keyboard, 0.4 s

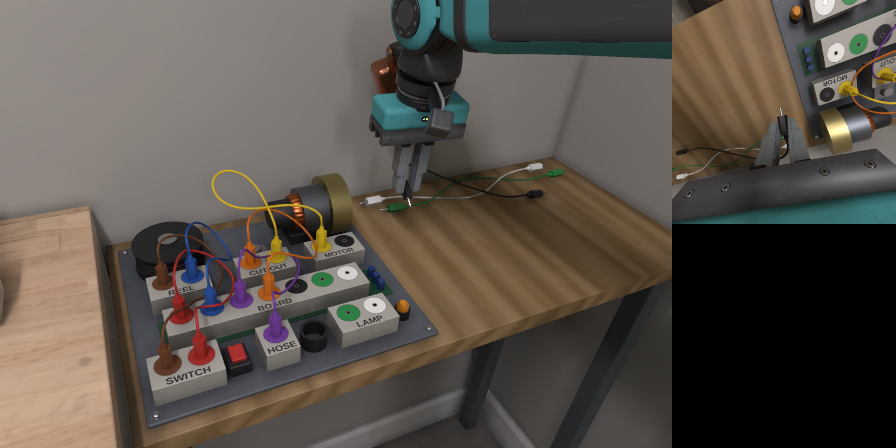R 112 351 610, -2 100 7, -95 0 -30, 13. Camera 461, 3 57 82, 100 -5 0

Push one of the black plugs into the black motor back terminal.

> a1 r3 s22 i15 q22 j10 x13
